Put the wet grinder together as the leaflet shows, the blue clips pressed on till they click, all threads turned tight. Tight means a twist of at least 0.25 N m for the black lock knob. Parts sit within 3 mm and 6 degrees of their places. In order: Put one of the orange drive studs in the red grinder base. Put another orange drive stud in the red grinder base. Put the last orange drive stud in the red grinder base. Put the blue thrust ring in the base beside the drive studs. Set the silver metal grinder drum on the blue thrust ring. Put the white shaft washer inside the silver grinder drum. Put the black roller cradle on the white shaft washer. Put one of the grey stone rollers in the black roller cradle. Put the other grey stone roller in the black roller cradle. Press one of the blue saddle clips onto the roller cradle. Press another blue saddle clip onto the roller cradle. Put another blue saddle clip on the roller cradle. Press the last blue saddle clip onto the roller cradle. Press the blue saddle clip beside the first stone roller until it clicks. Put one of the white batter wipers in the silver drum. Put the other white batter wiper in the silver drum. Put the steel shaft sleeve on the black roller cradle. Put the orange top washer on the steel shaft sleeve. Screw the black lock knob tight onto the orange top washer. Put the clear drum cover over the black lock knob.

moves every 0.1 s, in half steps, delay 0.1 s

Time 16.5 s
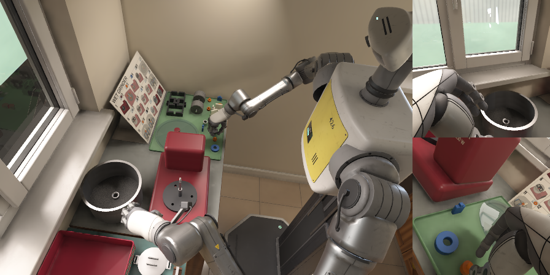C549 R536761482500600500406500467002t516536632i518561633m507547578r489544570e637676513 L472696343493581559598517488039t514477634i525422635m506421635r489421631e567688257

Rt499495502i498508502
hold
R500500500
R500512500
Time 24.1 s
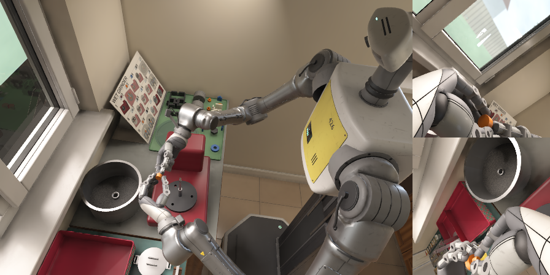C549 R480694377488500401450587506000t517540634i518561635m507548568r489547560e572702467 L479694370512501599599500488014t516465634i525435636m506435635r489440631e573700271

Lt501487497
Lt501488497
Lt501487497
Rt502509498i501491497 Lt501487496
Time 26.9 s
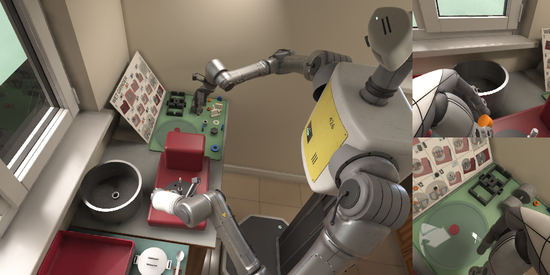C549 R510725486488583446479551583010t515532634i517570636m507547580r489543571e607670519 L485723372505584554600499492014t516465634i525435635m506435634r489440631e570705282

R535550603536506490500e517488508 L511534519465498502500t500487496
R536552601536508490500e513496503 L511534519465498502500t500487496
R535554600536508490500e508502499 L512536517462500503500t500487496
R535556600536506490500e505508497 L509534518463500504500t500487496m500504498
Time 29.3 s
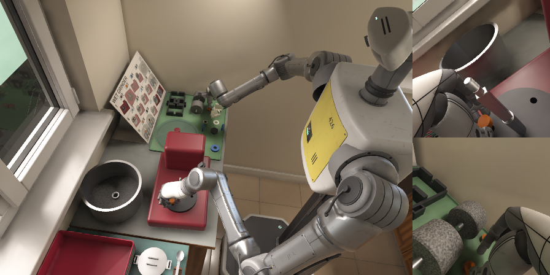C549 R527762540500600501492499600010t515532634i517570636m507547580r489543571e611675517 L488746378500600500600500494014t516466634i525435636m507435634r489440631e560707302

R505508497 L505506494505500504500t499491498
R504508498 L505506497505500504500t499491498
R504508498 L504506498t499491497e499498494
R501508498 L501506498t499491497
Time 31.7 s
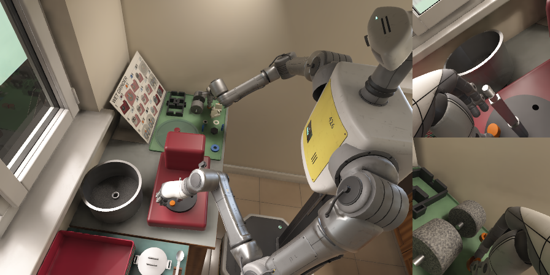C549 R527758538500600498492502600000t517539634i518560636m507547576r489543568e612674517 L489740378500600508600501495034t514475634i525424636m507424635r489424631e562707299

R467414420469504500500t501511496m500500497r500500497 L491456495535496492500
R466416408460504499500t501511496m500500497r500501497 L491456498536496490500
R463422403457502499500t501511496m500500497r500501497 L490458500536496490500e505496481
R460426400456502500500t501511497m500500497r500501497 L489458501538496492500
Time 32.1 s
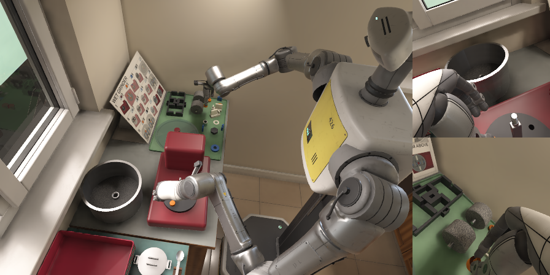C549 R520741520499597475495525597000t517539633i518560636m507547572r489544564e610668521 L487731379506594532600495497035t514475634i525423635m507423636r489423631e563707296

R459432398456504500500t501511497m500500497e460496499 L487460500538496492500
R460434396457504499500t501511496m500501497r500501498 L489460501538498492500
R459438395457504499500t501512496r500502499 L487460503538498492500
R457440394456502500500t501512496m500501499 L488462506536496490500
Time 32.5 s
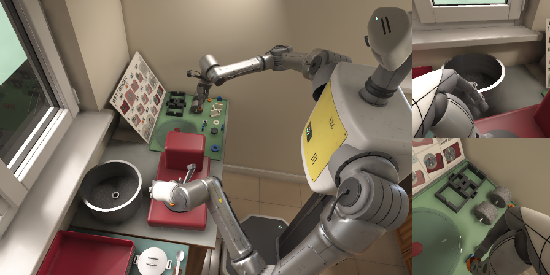C549 R512727498497585448497552585000t517539634i518560636m507548568r489545561e603667521 L484723381510582556599490497035t514475634i525423635m507423636r489423631e565707292

R459442392456502500500t501511496 L488462506536496490500
R458446389456504500500t501511496 L488462508538496492500
R457450388456504500500t501511496 L488462508538496492500
R456454385456504500500t501511497 L490464510538496492500
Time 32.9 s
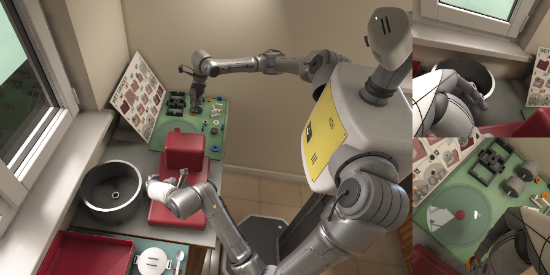C549 R503716475495566425499575566000t517539633i518560636m507548568r489547560e594671516 L481714384514563576599484496035t514475634i525423635m507423636r489423631e566707292

R456456385458504502500t501511497 L488466511536496490500
R458462384458504502500 L487468513536496490500
R456466382458504502500t501512496 L489468517538496492500
R456470380456504500500t501512496 L491470521536496493500
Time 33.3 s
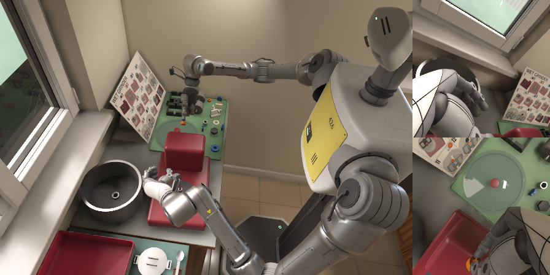C549 R494706451493540409500591541000t517539634i518560636m507548568r489547560e585678508 L478706387515540590597478493035t514475634i525423635m507423636r489423631e568709294

R456476377455504502500 L494474523535496492500
R456484380459504503500t501511496 L496482527530496491500
R460494388465504502500 L500490536523498493500
R465498403473504501500 L504494539515498497500
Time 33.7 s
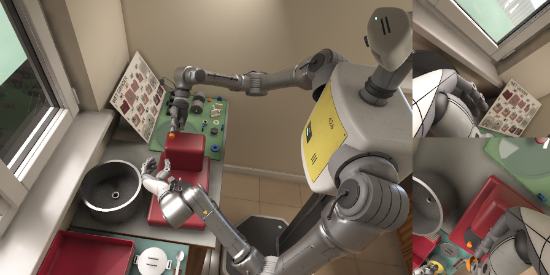C549 R484701426490512401500599512000t517539634i518560636m507548568r489547560e576687495 L476701393514517597596475490035t514475634i525423635m507423636r489423631e569710299

R473502425482502501500 L506498533508498499500
R483504451490502500500 L507500523
R493502474 L506500512
hold
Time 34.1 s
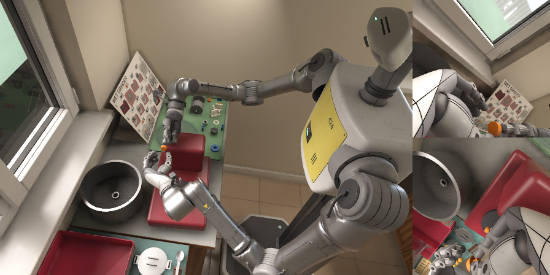C549 R479701413489500401501600500000t517539633i518560636m507548568r489547560e570692485 L477701400514512598596474490035t514475634i525423635m507423636r489423631e571712306

hold
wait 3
R503500500
hold
R503498500
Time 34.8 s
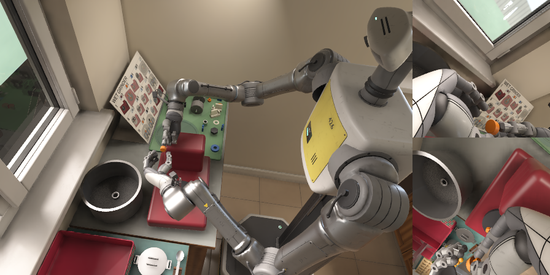C549 R479702412489500401500600500000t517539633i518560636m507548568r489547560e570693484 L477701400514512598596474490035t514475634i525423635m507423636r489423631e571712306

hold
hold
L504498511497500500500e485494493
L505498522496500499500e479492494
L507500526496500499500e485494506
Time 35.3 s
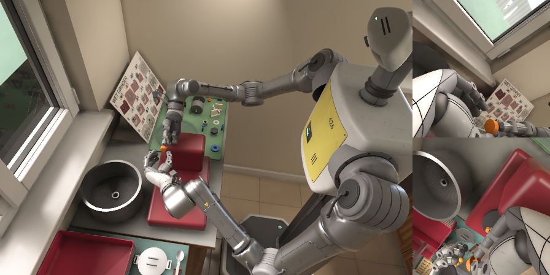C549 R479702412489500401500600500000t517539633i518560636m507548568r489547560e570693484 L477701402514513598596474490035t514475634i525423635m507423636r489423631e570712306

L507500523e493498515
L504500514
hold
hold
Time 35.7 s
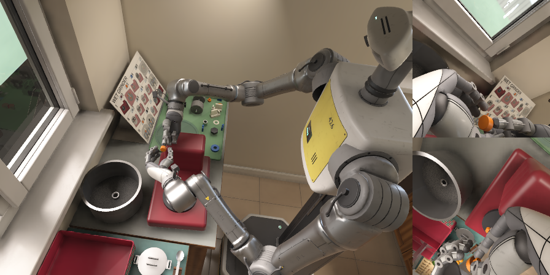C549 R479702412489500401500600500000t517539633i518560636m507548568r489547560e570692484 L478701406514515598596474490035t514475634i525423635m507423636r489423631e568711307

hold
Lt501496500i500502500m500504500r500504500
Lt501493500i500506500m500508500r500507500
Lt502490500i500509500m500510499r500510500
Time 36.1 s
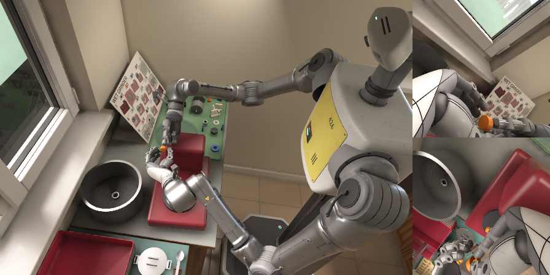C549 R479702412489500401500600500000t517539633i518560636m507548568r489547560e570693484 L478701406514514598596474490031t515473634i525424635m507426636r489425631e568711307

Lt502490500i500511500m500506499r500510500
Lt500497500i499504500m500505500r500505500
Lt499504500i499502500m500504500r500504500
Lt500497499i499502499m500499500r500503500
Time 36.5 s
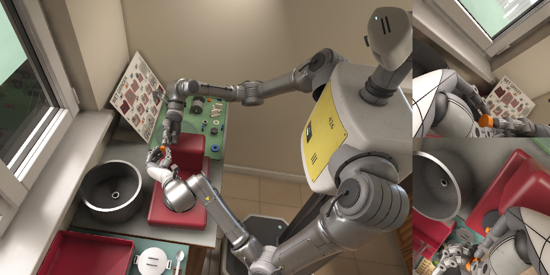C549 R479702412489500401500600500000t517539633i518560636m507548568r489547560e570692484 L478701406514514598596474490017t516466635i525433636m507434635r489435631e568711307

Lt501489498i500505499m500499500
Lt501487497i500506498m500500499
Lt501490497
Lt501490497i499508498m500503499r500501500
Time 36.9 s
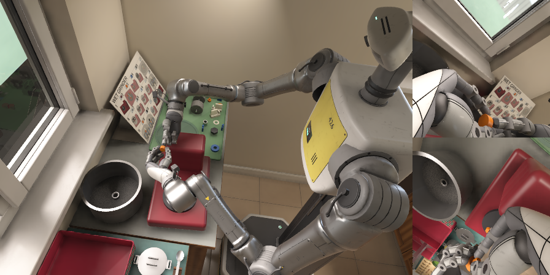C549 R479702412489500401500600500000t517539633i518560636m507548568r489547560e570692484 L478701406514514598596474490015t516465634i525433635m507434635r489438631e568711307

Lt501490497
Lt501490497i498508498
Lt501489497
Rt502508498i501491497 Lt501488497i498509497
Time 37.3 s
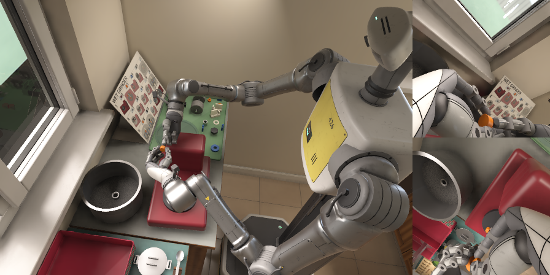C549 R479702412489500401500600500000t517539633i518560636m507548568r489547560e570692484 L478701406514514598596474490014t516465634i525434636m507435635r489439631e568711307

Rt500503499i500497499 Lt501488497
R503498500t500499500i500501500 Lt501487496
R504498508 Lt501487496
R505498519t500499500 L503498497t501487496
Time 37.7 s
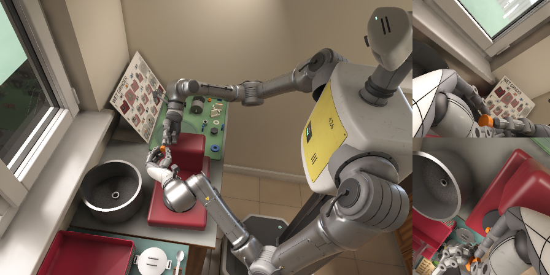C549 R479702413489500401500600500001t516538634i518562636m507548568r489547560e570692484 L478701406514514598596474490014t516465634i525434635m507435635r489439631e568711307

R508494545502500501500i500500499 L502496488t501487496i499510497
R513490570504500501500t499497500i499504500m500500502r500499502 L499496479499500502500t501486496
R523490593513498500500t499493500i499509500m500500504r500498505 L500496472490502502500t501486496m500503499
R531494608521496499500i499507500m500499504r500497507 L501498473482504506500t501486496
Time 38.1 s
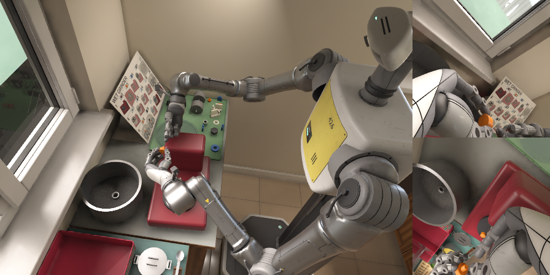C549 R481701424489503401500600503004t516536634i518564635m507548569r489546562e573690489 L478701403514516598596474491014t516464634i525434636m507435635r489439631e568711305

R538504615528496500500t500497501i499504500m499499507r500498507 L503502477473506511500t501486496
R542514614534496499500m499500505r500499505 L505506484467510512500t501486496
R542522614540496499500m500501504r500500503 L507510488464510512500t501486496
R540526609540496499500m500500502e532464546 L508512491463510514500t500486496
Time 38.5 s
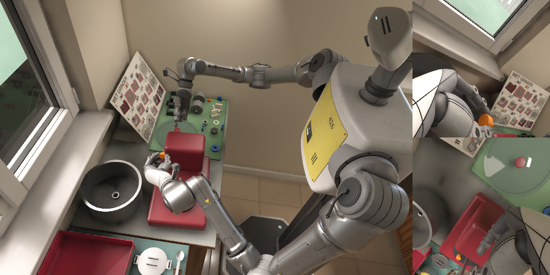C549 R488704448491524403500597524011t515531635i517569636m507547576r489543570e580682503 L478703399517536592597479490014t516464634i525434636m507435635r489439631e564708300

R541528608540496499500m500500502r500500501e533468539 L509514495463510514500t500486496
R541532608540496499500m500500502 L510514498463510514500t500486495i498511496
R541534608538496500500m500500502 L511516499462510513500t500486495
R543538606540496499500 L511518499462510513500t500486496
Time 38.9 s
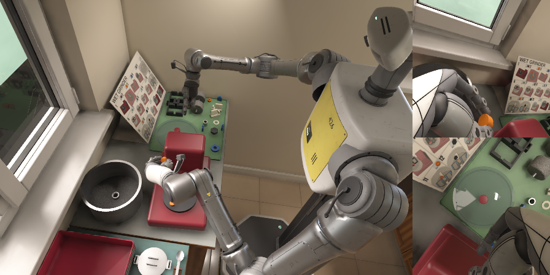C549 R496711472494550414500587550011t515532635i517569636m507548579r489543571e588675512 L480707397518561577598486489014t516464634i525434636m507435635r489439631e558705297

R542538604540496499500 L512520502462510515500t500486496
R541538602540496499500m500500501 L512520502462512515500t500486496
R541540602540496499500 L513522503462510513500t500485496
R541542602541496500500 L513524503462510513500t500485496
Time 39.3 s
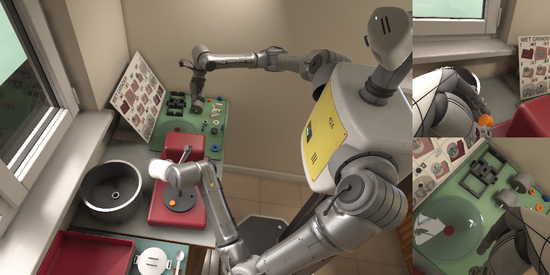C549 R505721495497572430499570572011t515532635i517569636m507547580r489543571e597669519 L482713397515582555598492484014t516465634i525434635m507435635r489439631e551701298

R542546601540496501500 L513528506463510514500t500485496
R540546600540498501500 L515528507463510514500t500485496
R542550598540498499500 L517530508463510514500t500486496e470484522
R542552598540496499500 L518534507462510513500t500485495
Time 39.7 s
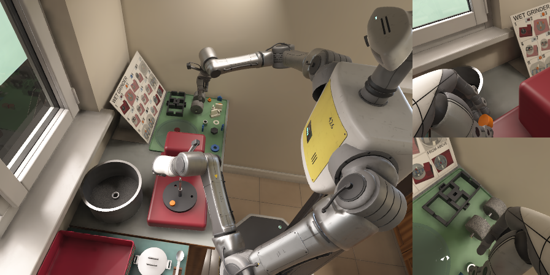C549 R513731518498588453497547588011t515532635i517569636m507547580r489543571e604665522 L484720397510595530598497479014t516465635i525434635m507435635r489439631e546699301

R542552598540496501500 L518540507462510513500t500485495
R542556598540498501500 L518546509463510514500t500485495
R541560595541498500500e516514493 L522556510464510512500t500486496
R538562590538496500500e509520489 L522564510467510512500t500486496
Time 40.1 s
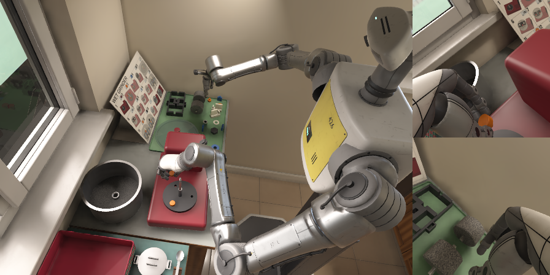C549 R522743541500598478495522597011t515532635i517569636m507547580r489543571e610665522 L487729398501600503596500473014t516464634i525434635m507435635r489439631e541697307

R536562580533496501500e504528485 L517566508478506508500t500486496
R530562565524498502500e499534482 L512562504489504504500t500486496
R517556539514500501500e491534480 L506548499t500485495
R509548515507500501500e487530482 L503534497t500485495
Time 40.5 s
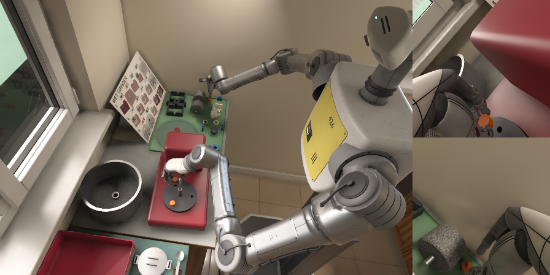C549 R528756558501600498492502600011t515532635i517569636m507547580r489543571e612670520 L490743400496599488595500469014t516465635i525434635m507435635r489439631e542698312

R502528501 L503516497t500485495
L503504497t500486496
R503498497 Lt500486496
Lt500486496
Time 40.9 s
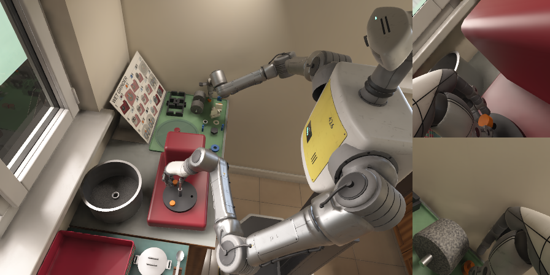C549 R529761559501600500492500600011t515532635i517569636m507547580r489543571e611673518 L490746400496599488595500468014t516465634i525434635m507435635r489439631e543699312

Lt500486495
L501498498t500485495
R500496497 Lt500486496
R500496497 Lt500486496
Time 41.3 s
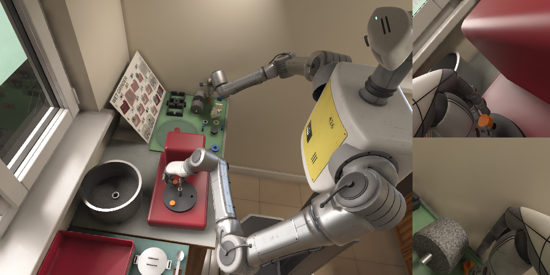C549 R529761559500600500492500600011t515532635i517569636m507547580r489543571e611673518 L490746400496599489595500469014t516465634i525434635m507435635r489439631e544699312

Lt500486496
Lt500485496m500502499
Lt500485496
Lt500486495
R503500497 L501500498502500501500t500486495
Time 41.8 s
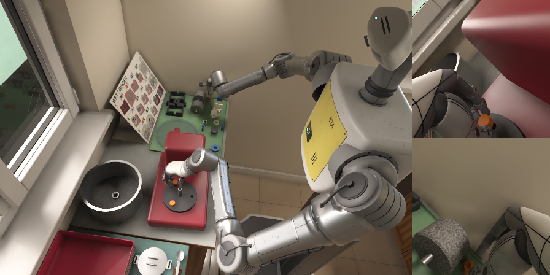C549 R529761559500600500492500600011t515532635i517569636m507547580r489543571e611673518 L490746400496599489595500469014t516465635i525434635m507435635r489439631e543699312

R503504497 L503504497503500503500t500486495
R503508497 L504506495505500504500t500486496
R503508497 L504508495505500504500t499486496
R501508498 L503508497t499486496
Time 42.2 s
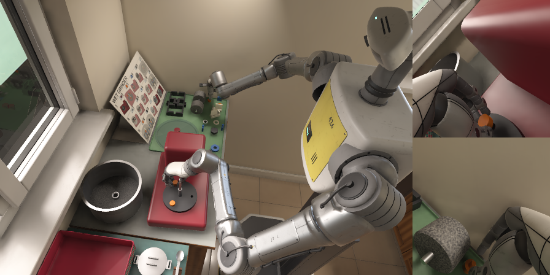C549 R529763559501600500492500600011t515532635i517569636m507547580r489543571e611674517 L490747400495599490595502469014t516465634i525434635m507435635r489439631e544700311

R503508500 L503508497t499486495
R501508498 L501506498t499486495
R501510498 L501506498t499486495
R501508498 L501506498t499486496
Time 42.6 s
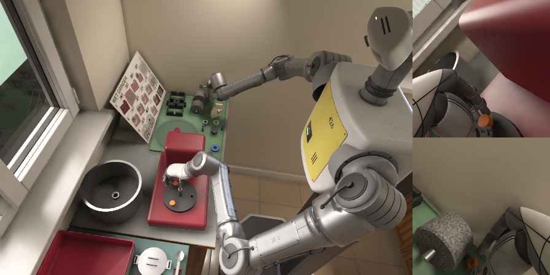C549 R529765559500600500492500600011t515532635i517569636m507547580r489543571e610676516 L490749399494599491595503469014t516465634i525434635m507435635r489439631e546700311

R503504497 Lt499486496
Lt499486496
L503498497t499486496
Lt499486496
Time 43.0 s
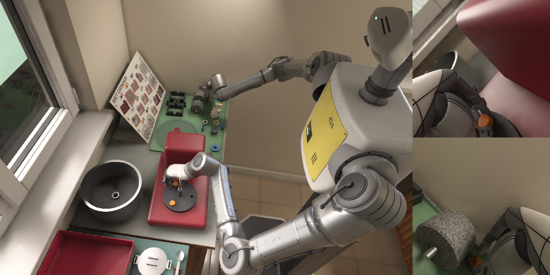C549 R529767559500600500492500600011t515532635i517569636m507547580r489543571e609677515 L490750400494599491595503468014t516465634i525434635m507435635r489439631e546700311

Rt501503500i500498500 Lt499489497i499508497
Rt501506500i500495500 Lt500496499i500503499m500501500
Rt501506500i500495500 Lt500501500i500499500m500499500
Rt501506500i500495500 Lr500499500
Rt501505500i501495500 Li500499500m500499500r500498500
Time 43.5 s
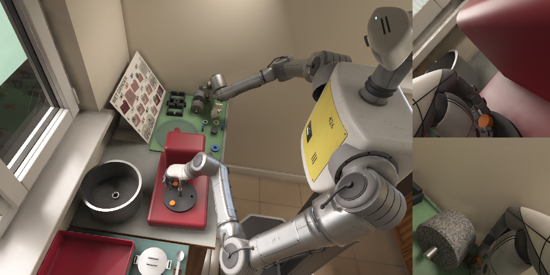C549 R529767559500600500492500600004t516537635i517565636m507547580r489543571e609677515 L490750399494599491595503469016t516466634i526433635m507434635r489439631e546700311

Rt501505500i501494500 Lt500501500i500499500m500499500r500498500
Rt500502499i500497499 Lt500503500i500497500m500497500r500496500
R501492498t501507497i501493497m500500498r500500499 L501490498t499507500i499494500m500493500r500492500
R503484497t501512495i502489495m500500496r500500497 L501478498502500501500t499508500i499492500m500491500r500487500
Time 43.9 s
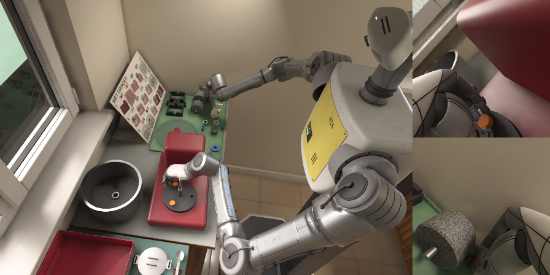C549 R529766559500600500492500600000t517539635i517562636m507547580r489543571e609676515 L490750399494599491595503469019t516468634i525431635m507432635r489436631e546700311

R501462493499500502500t501514495i502488495 L501462498r500490500
R497438482496500502500t501513496i502488496m500500497r500500497 L503448497r500494500e483488499
R487422456489502501500t501512496m500500497r500500497 L501432496507498498500e481484492
R477418427479502501500t501512496m500500497r500500497 L498422493515496494500e484486487
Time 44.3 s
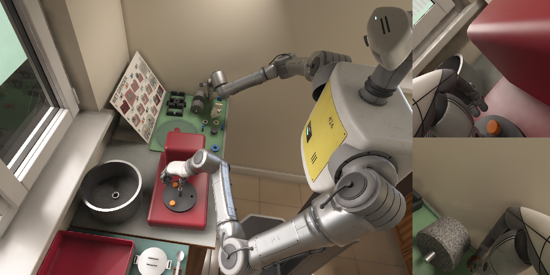C549 R528760557500600499492501600000t517541634i517562635m507548576r489543568e612673518 L490743400493599492595504468035t514475634i525423635m507424635r489424631e544699310

R468420410470502499500t501512496m500500497r500500497 L498420490524494489500e494492479
R465424403464502500500t501512496m500500497r500501497 L494422488531492487500e500498474
R465430397462504500500t501512496m500500497r500501497 L494432488536492488500e507502472
R466432396460504499500t501512496m500500497 L494442488537492486500
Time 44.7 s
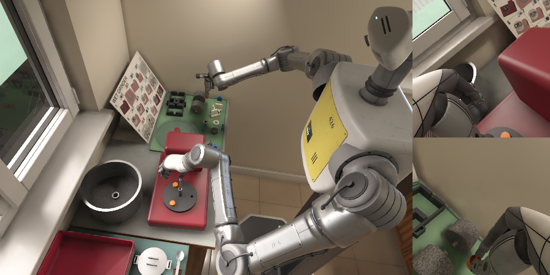C549 R522744540499598480494519598000t517541634i517562635m507548573r489544564e612666522 L489727399500600508596502473036t514475634i525423635m507423635r489423631e543698306

R465436394460502499500t501512496m500500497r500501498e465490502 L493448487537492486500
R463438393460502499500t501512496m500501497 L493454487537492486500
R461440392460502501500t501512496r499501499 L493458487537490486500
R463444390460502501500t501512496r499502499 L494464485537490486500
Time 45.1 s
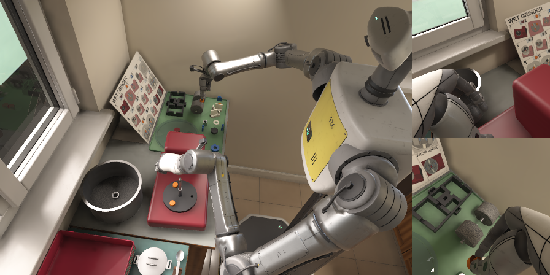C549 R515730517498589455497545589000t517541634i517562635m507548569r489545561e606665522 L488715398508593535598499479036t514475634i525423635m507423635r489423631e546699299

R462448387462504500500t501512496 L491464485537492486500
R461450386460504499500t501512496 L491468485537492486500
R461452386459502500500t501512496 L490470484537492486500
R462454385460502501500t501512496 L490472484537492486500
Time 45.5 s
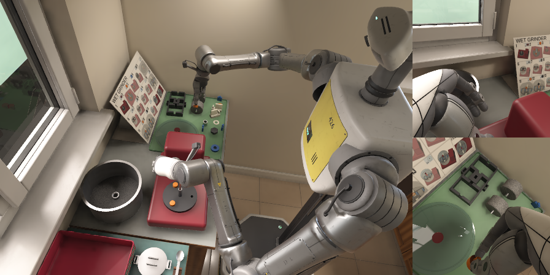C549 R506719493496574433499567574000t517541634i517562635m507549568r488547560e599668519 L486708396515580559599494484036t514475634i525423635m507423635r489423631e552701295

R461458383460504501500t501512496 L490474484537490486500
R461462383462504500500t501512496 L487478484537490486500
R459464382462502500500t501512496 L485482483537492486500
R460468381460502501500t501512496 L484484485537492486500
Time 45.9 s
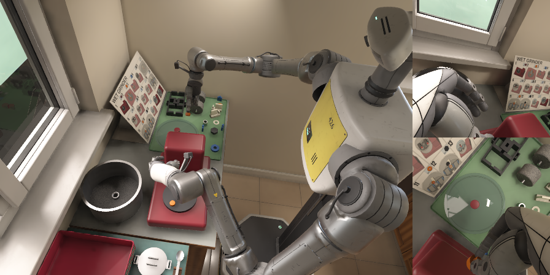C549 R498710469494553415500585553000t517541634i517562635m507549568r488547560e589675513 L484702394517560578598487488036t514475634i525423635m507423635r489423631e558704293

R460472378460504501500t501512496 L481488485537490486500
R460476378462504503500t501512496 L480494489536490488500
R461482376463504501500t501512496 L480502496536492488500
R461488379463504501500t501512496 L482510506533492488500
